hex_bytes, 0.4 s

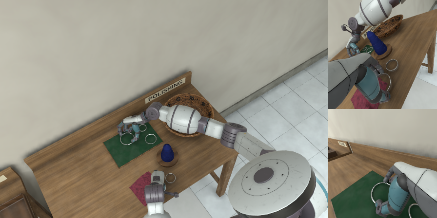R -271 1598 920, -29 81 -50, -86 2 51, 41, tips 22 16 146, 22 100 145, 9 54 81. L -76 1598 618, 0 100 1, 6 1 -100, 63, tips 22 -15 153, 30 -98 155, 5 -99 154. Base. Camera 1619, -3 82 57, 100 4 0

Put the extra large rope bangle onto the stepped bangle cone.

8477FD7A1800800800C6F80080080080080080080081A7EE80080080080080080099A800800800800800800800800800800800800
